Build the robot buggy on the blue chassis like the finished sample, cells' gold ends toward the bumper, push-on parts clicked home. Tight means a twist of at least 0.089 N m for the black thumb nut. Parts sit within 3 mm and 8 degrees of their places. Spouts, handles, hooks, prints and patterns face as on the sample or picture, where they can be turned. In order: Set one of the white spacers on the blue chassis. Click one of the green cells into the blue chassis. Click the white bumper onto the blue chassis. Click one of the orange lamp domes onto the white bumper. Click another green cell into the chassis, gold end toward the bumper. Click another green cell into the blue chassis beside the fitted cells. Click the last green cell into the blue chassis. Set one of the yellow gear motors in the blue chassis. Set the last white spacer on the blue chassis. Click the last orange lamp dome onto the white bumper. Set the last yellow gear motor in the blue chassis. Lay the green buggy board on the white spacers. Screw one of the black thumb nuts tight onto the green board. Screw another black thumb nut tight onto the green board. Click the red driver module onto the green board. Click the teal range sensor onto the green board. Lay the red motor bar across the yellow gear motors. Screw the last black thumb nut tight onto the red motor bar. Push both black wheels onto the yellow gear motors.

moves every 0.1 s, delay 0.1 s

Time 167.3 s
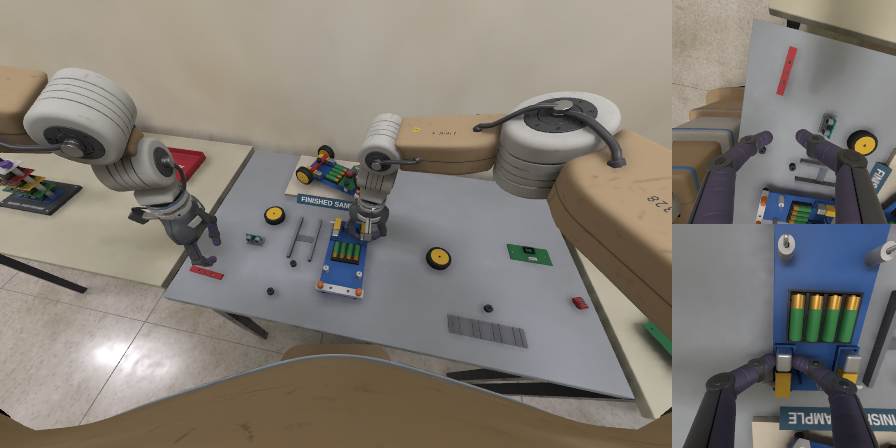C555 R520629333499600504402498518017t500483646i500516646e562536304 L434606308500600500491500600026t500522646i500479647e391513287 E500554

Rt500499500i500502500
Rt500499500i500502500
R501498499t500499500
R501497499t500499500
R501497498t500499500
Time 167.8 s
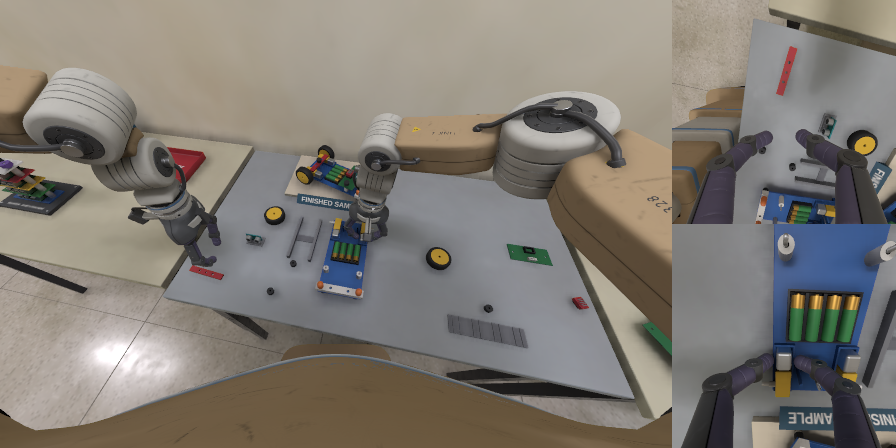C555 R520629333499600504402498518023t500480646i500519646e562536304 L434606308500600500491500600026t500522646i500479647e391513287 E500554

R501496498
R503490498i500501500
R505482498t500497500i500503500
R517478498t500494500i500506500e515481503
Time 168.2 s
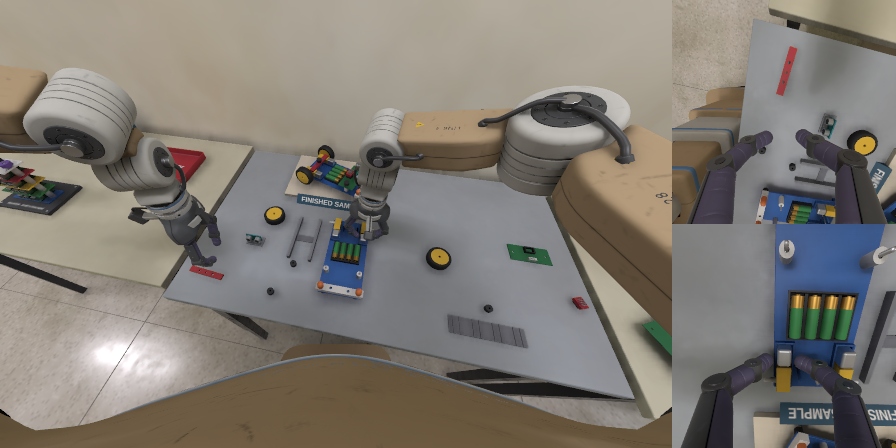C555 R521626332499600504402498518024t500479646i500520646e563535304 L434606308500600500491500600026t500522646i500479647e391513287 E500554

R533477498e531477502
R547483497e542482499
R554490496499500499500e546490497
R556495496e544494493
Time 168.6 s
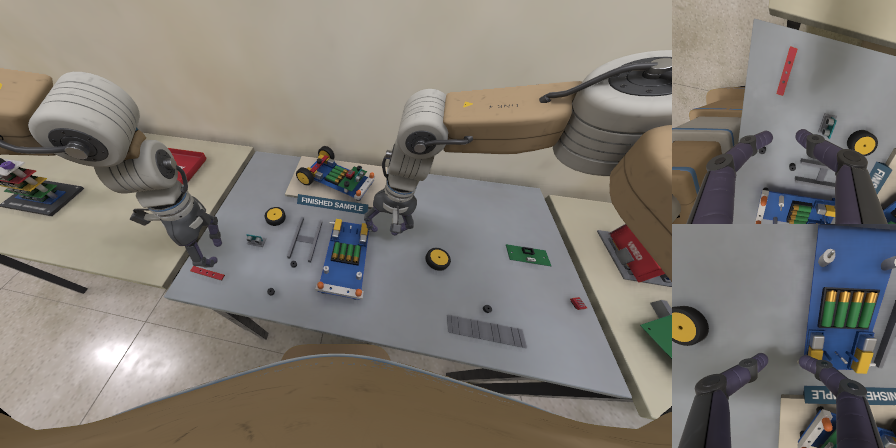C555 R536619332499600504402498518035t500473646i500525646e576528304 L434607309500600500491500600026t500522646i500479647e392514287 E500554

R555498496
R555497497499500500500
R555499496
R556499496
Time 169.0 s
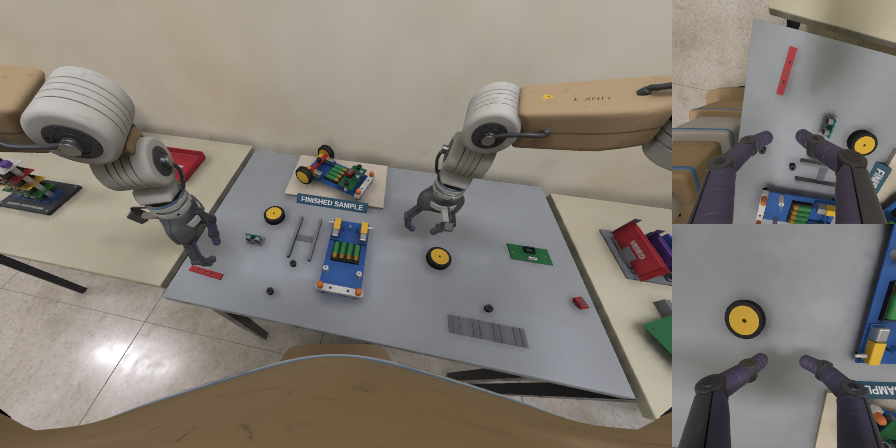C555 R561617331499600503402499518036t500473646i500526646e597524300 L434605308500600500491500600026t500522646i500479647e391513287 E500554

R555499496499500499500
R555499496
R555498497e525496482
R555498497e523500482
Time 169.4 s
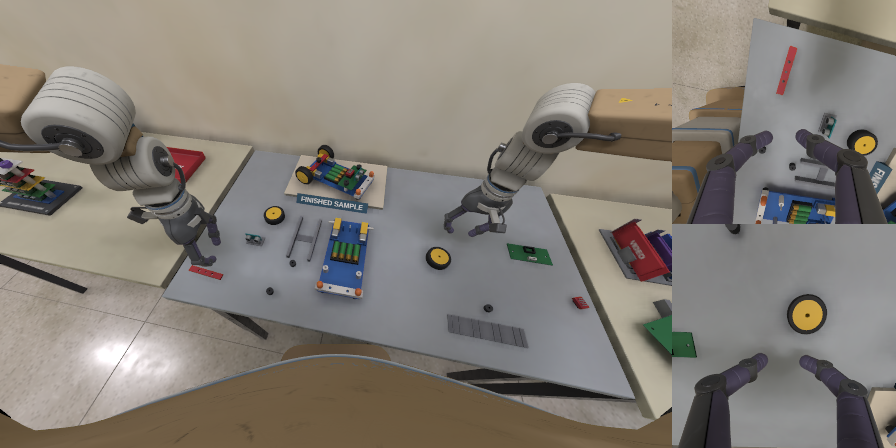C555 R585617330500600502402499518036t500473646i500526646e613524291 L434605308500600500491500600026t500522646i500479647e391513287 E500554

R555498496499500499500
R556499496
R555499497
R553500497
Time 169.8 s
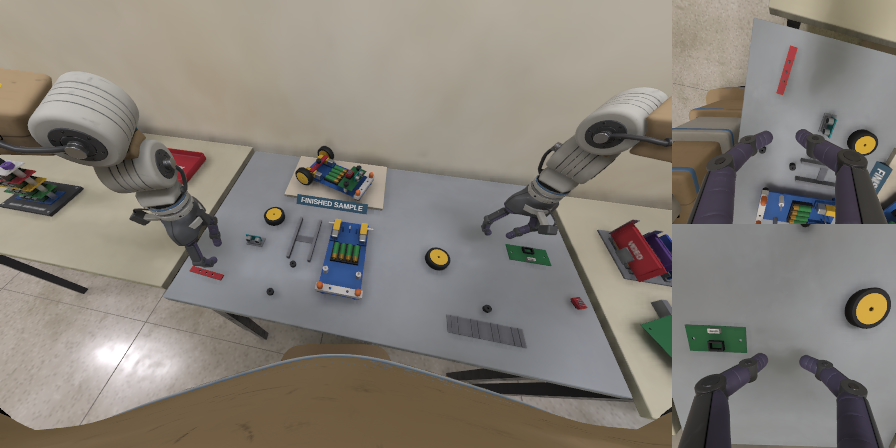C555 R610618330500600501402500518036t500473646i500526646e623525283 L434606309500600500491500600026t500522646i500479647e391513287 E500554

R551503496499500499500
R543505497
R532506498
R523509498
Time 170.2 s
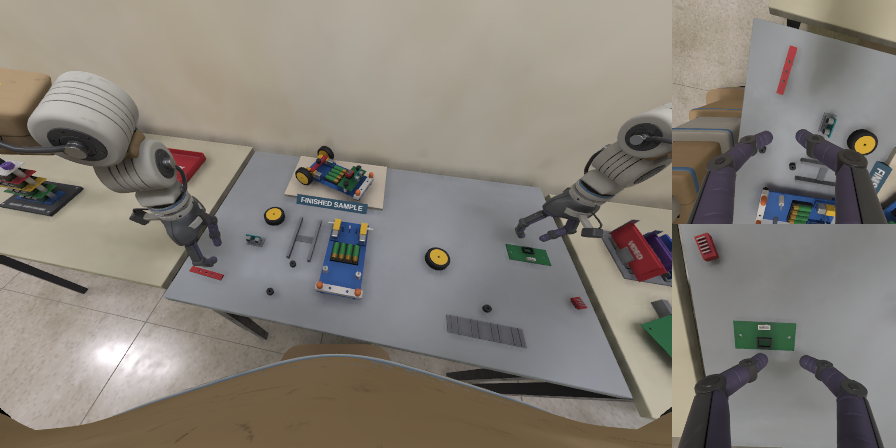C555 R630620329500600500402500518036t500473646i500526646e627527280 L434606309500600500491500600026t500522646i500479647e391513287 E500554

R518514497
R511516499e496517506
R504516499
R501511498
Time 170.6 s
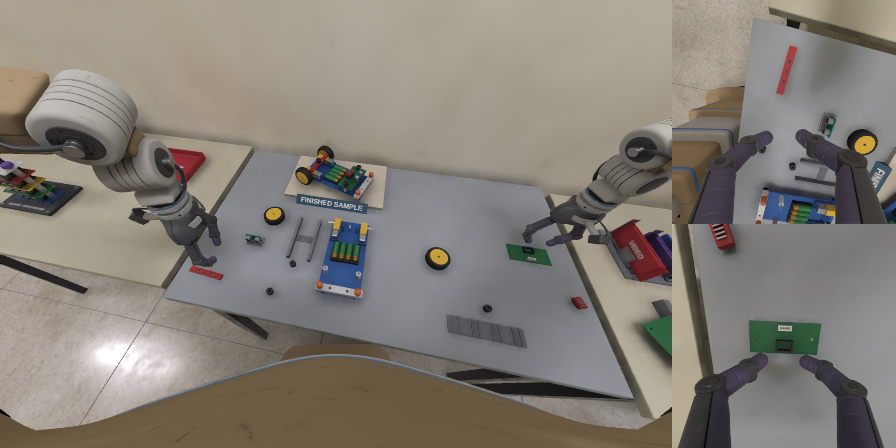C555 R637627329500600499402500517036t500473646i500526646e626531281 L434606309500600500491500600026t500522646i500479647e391513287 E500554

hold
hold
hold
hold
R498498499
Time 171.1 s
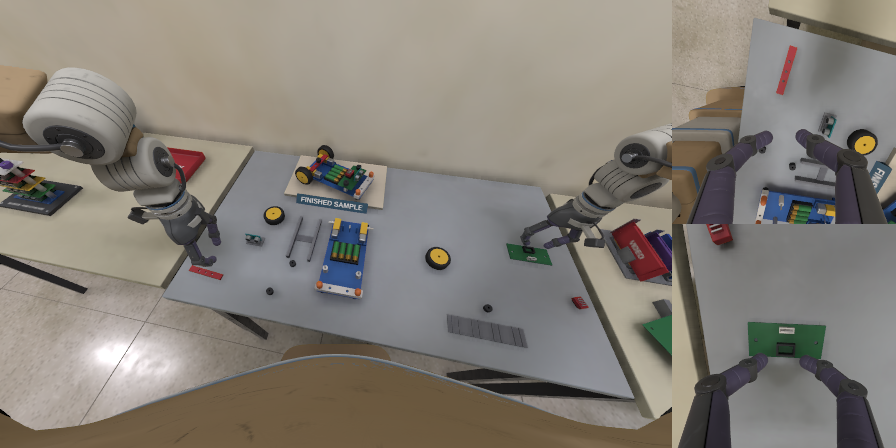C555 R638629329500600500402500517036t500473646i500526646e626534281 L434605309500600500491500600026t500522646i500479647e391513287 E500554

R497498499
hold
R498498498
hold
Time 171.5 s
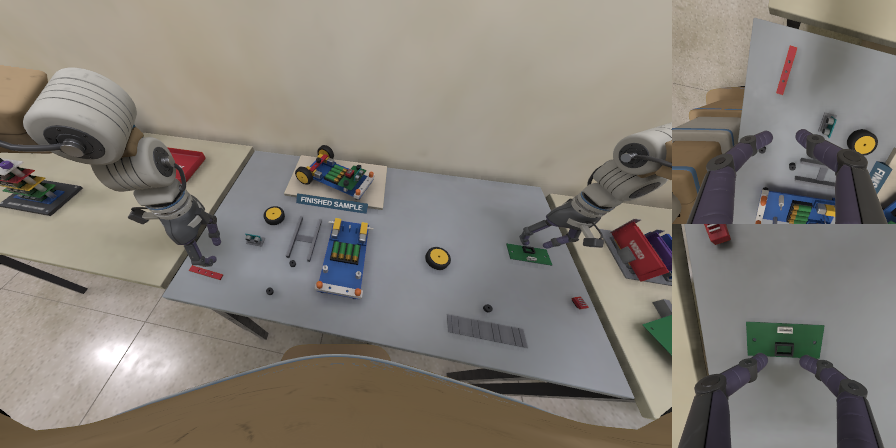C555 R637629329500600500402500517036t500473646i500526646e626534281 L434606308500600500491500600026t500522646i500479647e391513287 E500554

hold
R499504498
R499510498
R499513498
R499511498
